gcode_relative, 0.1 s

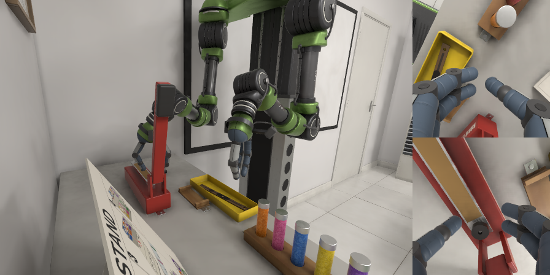R 506 -65 918, 0 0 -100, -84 54 0, 47, tips 0 -32 145, 12 32 147, -12 32 147. L 415 225 967, 0 0 -100, 94 34 0, 9, tips 0 13 145, 12 -12 146, -12 -13 146. Base. Camera 818 529 1176, -67 -71 -23, -73 68 2

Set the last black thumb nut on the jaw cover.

T1 G91 G1 X-16.6 Y-16.5 Z-1.4 A0.0 B0.0 C3.3 S47.3
T2 G91 G1 X0.0 Y0.0 Z0.0 A0.0 B0.0 C0.0 S9.3
